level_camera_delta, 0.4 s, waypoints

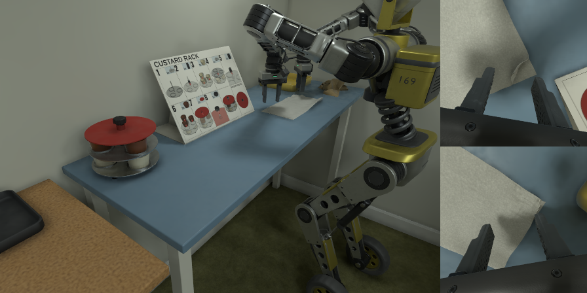R 390 408 1405, 0 100 0, -7 0 100, 53. L 219 407 1221, 0 100 0, -98 0 -18, 48. Base. Camera 463, 0 46 89, 100 0 0

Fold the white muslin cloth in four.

R496454500500509500508 L504455502499491500510 B500500500
